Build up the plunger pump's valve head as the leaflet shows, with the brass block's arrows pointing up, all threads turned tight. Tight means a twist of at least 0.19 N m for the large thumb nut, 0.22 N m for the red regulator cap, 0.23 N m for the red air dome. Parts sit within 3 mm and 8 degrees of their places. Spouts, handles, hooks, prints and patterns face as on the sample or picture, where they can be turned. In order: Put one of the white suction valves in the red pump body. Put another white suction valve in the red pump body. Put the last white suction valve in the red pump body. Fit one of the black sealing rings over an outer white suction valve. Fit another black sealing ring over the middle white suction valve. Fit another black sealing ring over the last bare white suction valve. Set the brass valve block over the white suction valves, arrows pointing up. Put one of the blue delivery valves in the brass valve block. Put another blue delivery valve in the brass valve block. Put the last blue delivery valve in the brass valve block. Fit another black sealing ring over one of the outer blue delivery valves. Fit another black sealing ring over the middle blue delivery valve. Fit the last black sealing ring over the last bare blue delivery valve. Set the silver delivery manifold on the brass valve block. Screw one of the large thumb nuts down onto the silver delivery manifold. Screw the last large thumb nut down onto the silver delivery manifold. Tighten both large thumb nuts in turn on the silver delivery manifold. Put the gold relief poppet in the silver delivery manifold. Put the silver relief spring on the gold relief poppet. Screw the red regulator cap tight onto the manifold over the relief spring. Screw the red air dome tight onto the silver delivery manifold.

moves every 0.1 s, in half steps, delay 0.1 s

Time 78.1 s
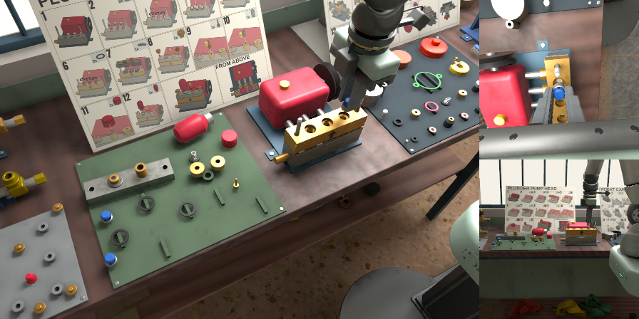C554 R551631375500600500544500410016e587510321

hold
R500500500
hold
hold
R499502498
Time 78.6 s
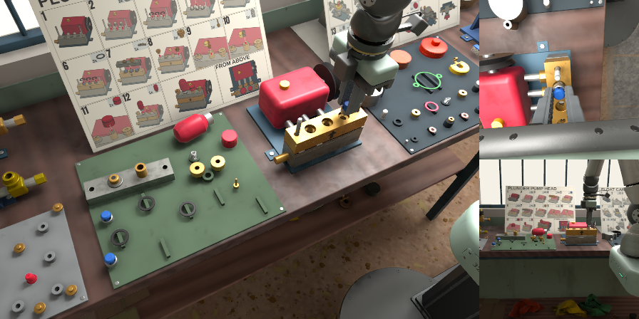C554 R551632375500600500544500410016e587510322

R499506498
R499510498
R500510500
R500510500
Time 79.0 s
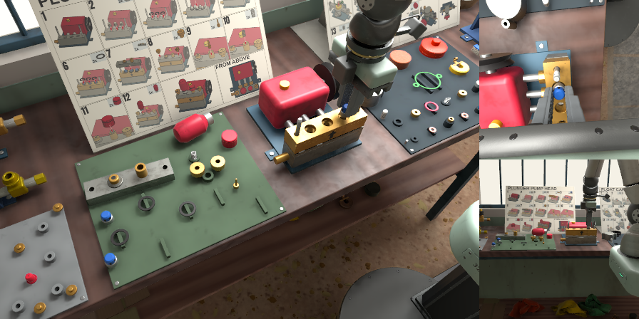C554 R551634375501600500544500410016e585510322

R500512500
R498512501
R500510500
hold
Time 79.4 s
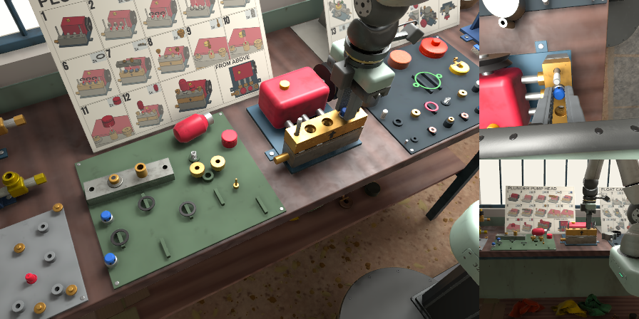C554 R551636375501600500544500410016e584511323

hold
R500500500
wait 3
R500500500500500500509
hold
hold
